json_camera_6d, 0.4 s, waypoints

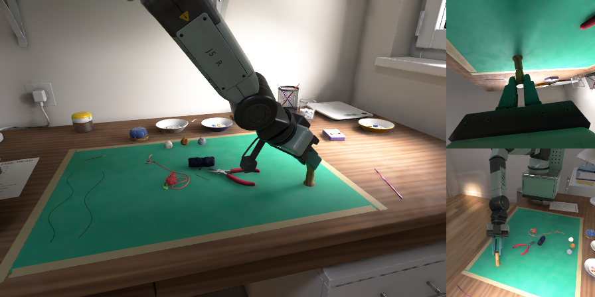R 184 23 607, 62 45 64, -56 -33 76, 17. Camera 327, -1 -92 -40
{"arm": {"position": [0.184, 0.023, 0.607], "rotation": [-0.555, 0.830, -0.048, -0.557, -0.328, 0.763], "gripper": 0.017}}

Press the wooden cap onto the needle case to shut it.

{"arm": {"position": [0.190, 0.022, 0.610], "rotation": [-0.681, 0.706, -0.195, -0.556, -0.326, 0.764], "gripper": 0.000}}
